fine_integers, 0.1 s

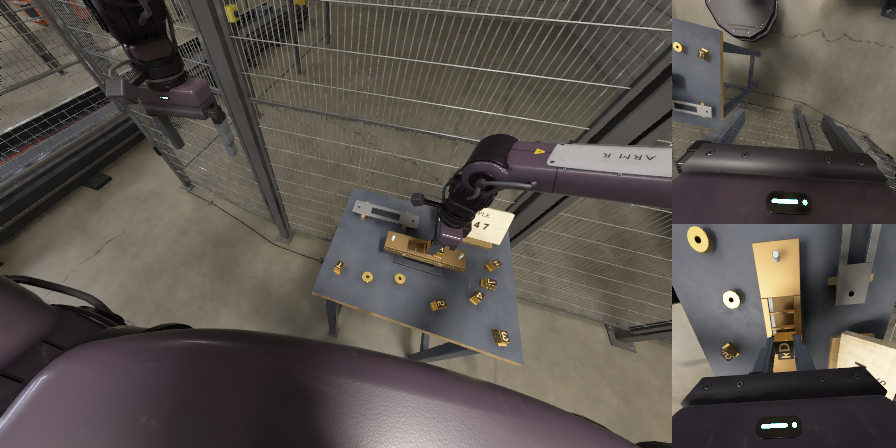R 470 -187 93, 0 0 -100, 99 -13 0, 25. L 461 355 337, 0 0 -100, 0 100 0, 110. Base. Camera 127 15 623, 56 11 -82, 19 -98 0
47030,-18696,9255,-23656,-20667,76,2524,46130,35547,33652,-5,-31400,23,11000,0,0,0

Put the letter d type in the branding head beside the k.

47142,-18640,9026,-23658,-20666,77,25,46121,35534,33659,-5,-31397,40,11000,0,-5,-3
